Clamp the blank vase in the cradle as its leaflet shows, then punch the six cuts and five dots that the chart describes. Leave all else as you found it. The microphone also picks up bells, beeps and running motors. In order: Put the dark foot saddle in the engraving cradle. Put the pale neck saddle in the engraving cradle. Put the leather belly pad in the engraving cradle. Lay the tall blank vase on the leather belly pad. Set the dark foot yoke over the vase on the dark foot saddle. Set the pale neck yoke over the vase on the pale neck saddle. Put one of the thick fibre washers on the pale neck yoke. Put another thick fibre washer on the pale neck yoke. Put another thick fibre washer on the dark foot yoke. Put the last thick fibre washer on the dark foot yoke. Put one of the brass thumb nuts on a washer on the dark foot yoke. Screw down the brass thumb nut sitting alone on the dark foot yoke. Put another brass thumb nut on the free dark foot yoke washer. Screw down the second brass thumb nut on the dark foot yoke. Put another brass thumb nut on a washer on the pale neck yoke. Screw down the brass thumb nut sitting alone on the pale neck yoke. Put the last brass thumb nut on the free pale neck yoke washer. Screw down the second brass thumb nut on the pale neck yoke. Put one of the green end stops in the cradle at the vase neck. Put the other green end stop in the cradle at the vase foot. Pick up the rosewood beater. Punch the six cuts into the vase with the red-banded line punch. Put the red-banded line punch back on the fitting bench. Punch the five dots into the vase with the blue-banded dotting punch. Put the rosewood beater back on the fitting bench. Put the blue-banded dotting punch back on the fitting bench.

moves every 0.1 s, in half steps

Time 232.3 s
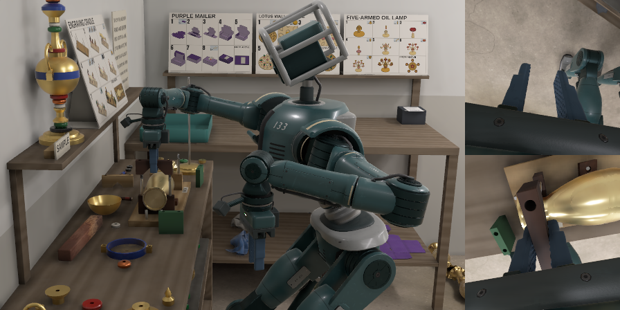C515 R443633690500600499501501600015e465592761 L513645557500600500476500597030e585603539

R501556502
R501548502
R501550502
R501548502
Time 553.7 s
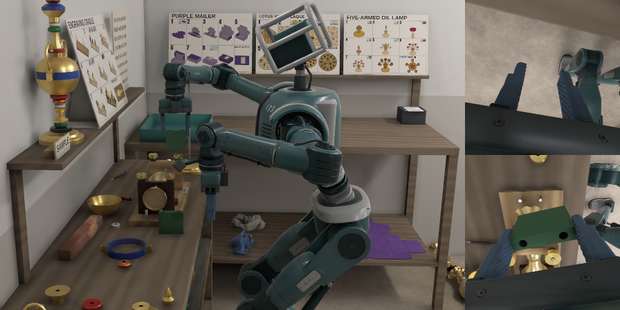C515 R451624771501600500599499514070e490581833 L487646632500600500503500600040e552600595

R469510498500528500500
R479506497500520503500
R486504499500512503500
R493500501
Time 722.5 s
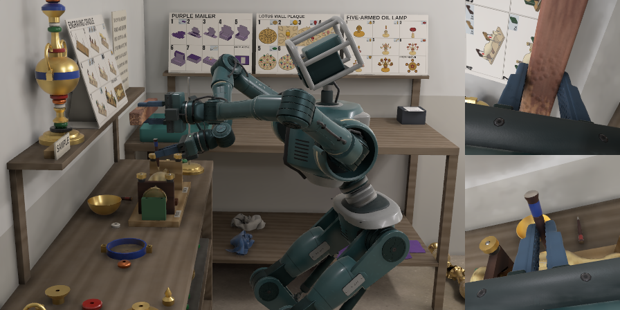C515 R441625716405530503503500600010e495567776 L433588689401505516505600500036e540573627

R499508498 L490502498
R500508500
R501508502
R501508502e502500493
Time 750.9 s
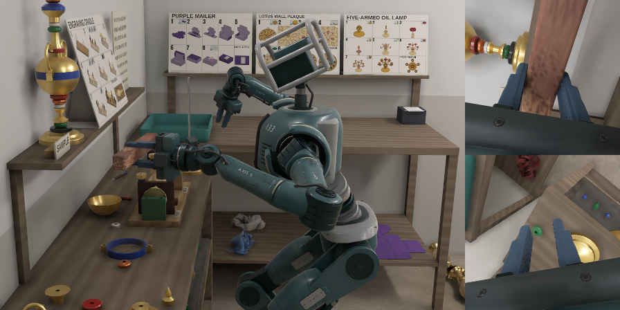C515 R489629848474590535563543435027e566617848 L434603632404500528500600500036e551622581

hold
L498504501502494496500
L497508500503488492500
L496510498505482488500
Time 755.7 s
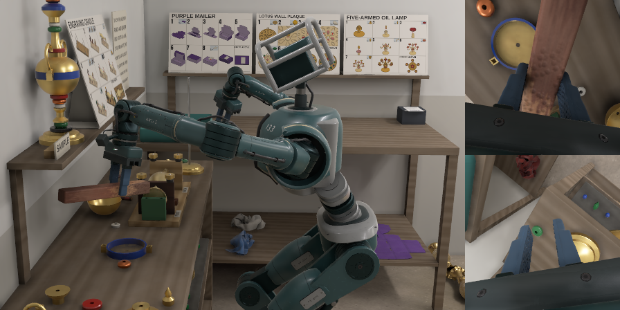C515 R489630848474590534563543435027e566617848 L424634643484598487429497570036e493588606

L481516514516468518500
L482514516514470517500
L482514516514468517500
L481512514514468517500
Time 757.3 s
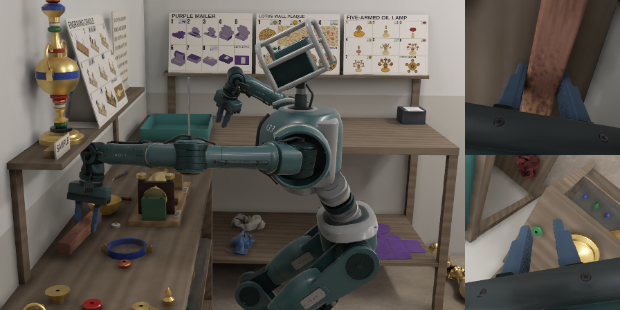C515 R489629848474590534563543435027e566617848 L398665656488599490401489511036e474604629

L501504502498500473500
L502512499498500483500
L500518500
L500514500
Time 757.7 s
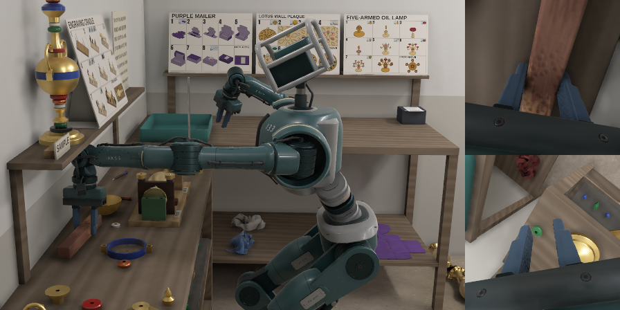C515 R489630848474590534563543435027e566617848 L398668656499600490401500511036e470608639

hold
L500498500500500500500
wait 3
L500500500
L500504500
L499506498
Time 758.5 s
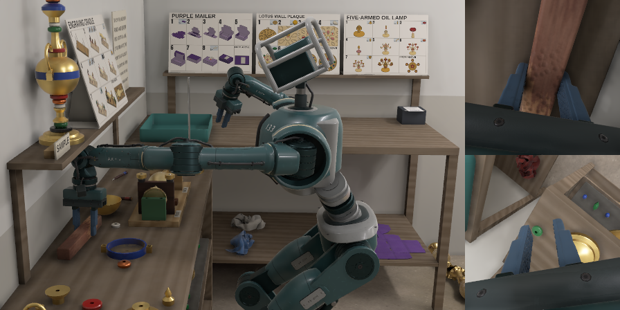C515 R489629848474590534563543435027e566617848 L398669657499600491401500511036e470609639

L500508497
L500498500500500500500
hold
L500498500497500500500
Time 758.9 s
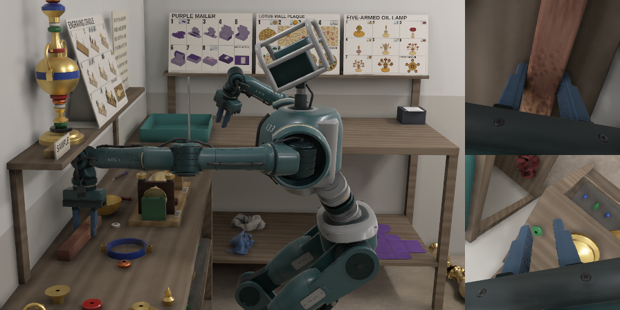C515 R489630848474590534563543435027e567617848 L398669656499600491401500511036e470609639

hold
hold
L500500500500500500500
L500500500500500500518
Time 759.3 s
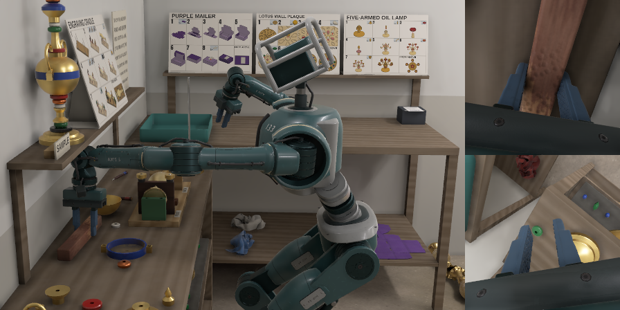C515 R489629848474590534563543435027e567617848 L398669657499600491401500511036e470609639

hold
hold
hold
hold
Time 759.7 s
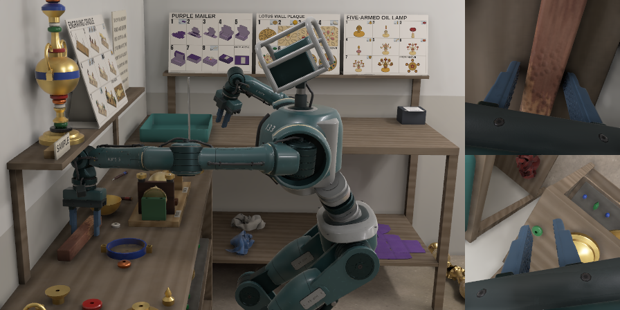C515 R489630848474590534563543435027e567617848 L398669656499600490401500511054e470609639

L500498497498500504500
L500494497499500511500
L502490499500500518500
L501486502502500527500
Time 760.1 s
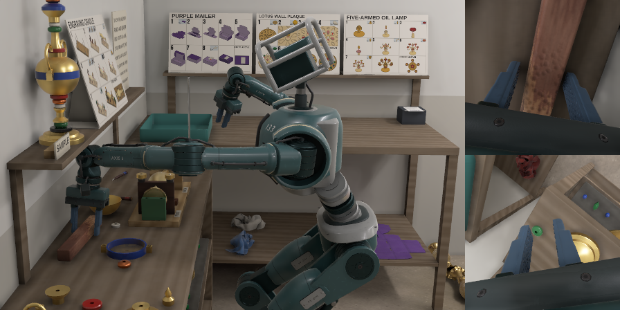C515 R489630848474590534563543435027e566617848 L398667656489599490401491511054e472607633

L505480503502500533500
L511474506500500537500
L525460513502502536500
L541442520502504533500e546464434
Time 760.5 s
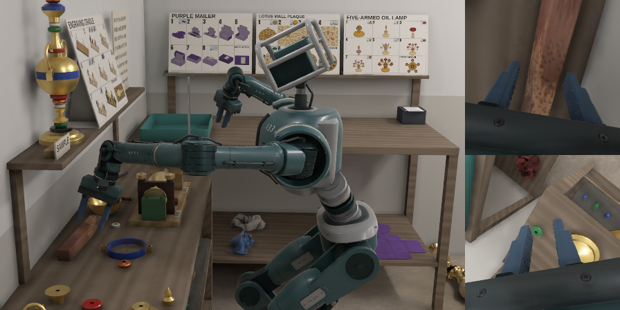C515 R489630848474590534563543435027e567617848 L402660658464593491407465511054e479602619

L562444505503508521500e552464434
L584462481503516503500
L595482457501522489500
L599490449500524482500
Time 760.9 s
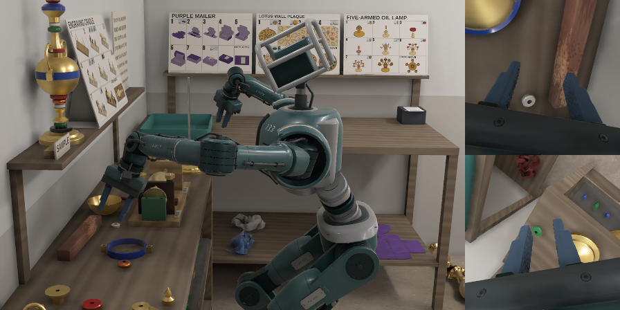C515 R489630848474590534563543435027e566617848 L419653653461592496410463522054e491598604

L600490448500526482500
L600492448500526482500e577510439
L600494448499526480500e578512446
L602494447500526479500e579516453
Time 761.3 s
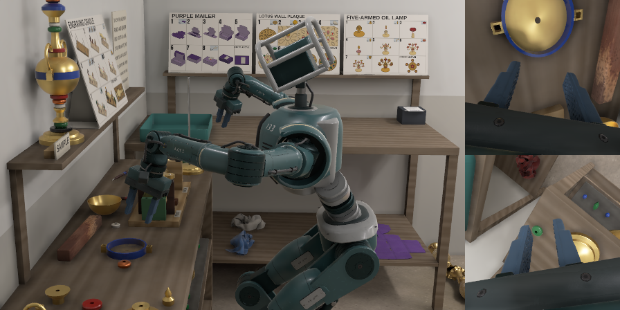C515 R489630848474590534563543435027e567617847 L440651643472596502411473538054e508600591

L602498447499526480500e583520458
L602500447497526481500
L601502445496526480500
L604504442496526480500
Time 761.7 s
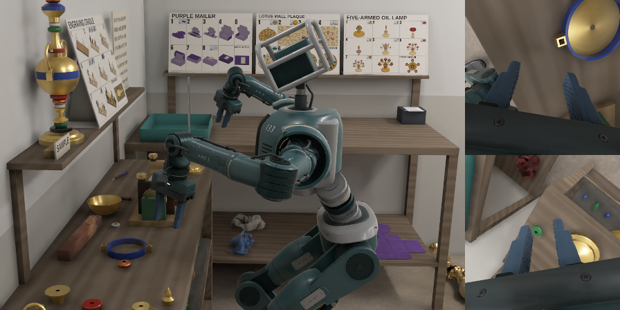C515 R489629848474590534563543435027e566617848 L460651631484599504417484554054e525605583

L602504444494526481500
L601506445494526481500
L590504449493524482500
L577504455495520485500
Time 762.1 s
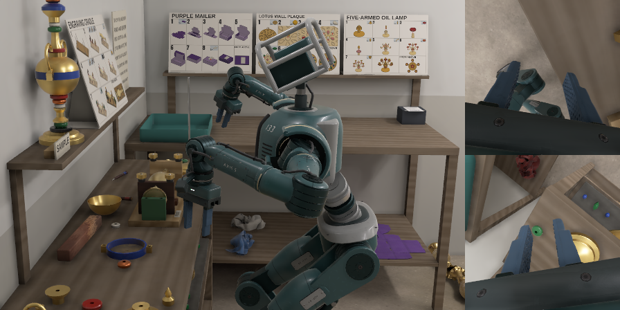C515 R489629848474590534563543435027e566617848 L480652621495600501426495567054e542614580

L558502466495516488500
L541502478498512491500
L521500487498506494500
L510500494
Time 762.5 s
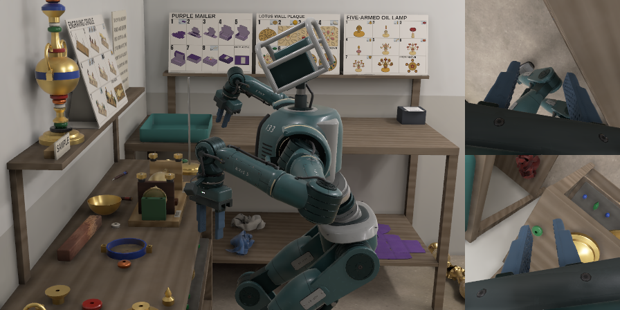C515 R489629848474590534563543435027e566617848 L487652616499600500431500572054e550618580

hold
hold
hold
hold
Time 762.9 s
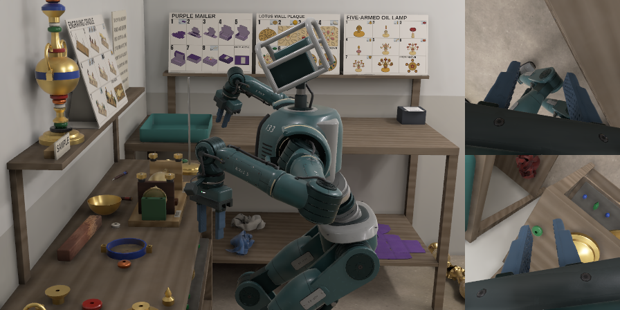C515 R489629848474590534563543435027e566617848 L487652616500600500431500572054e550618580

hold
hold
hold
hold
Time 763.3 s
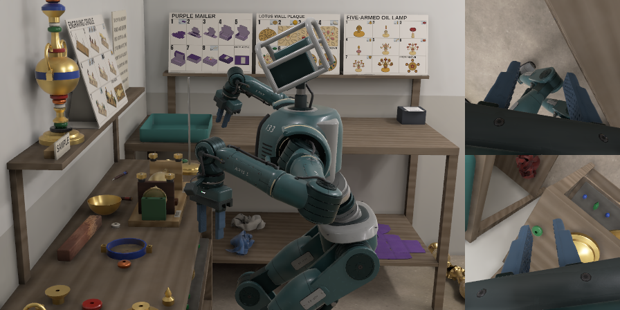C515 R489630848474590534563543435027e566617848 L487652616500600500431500572054e550618580

done
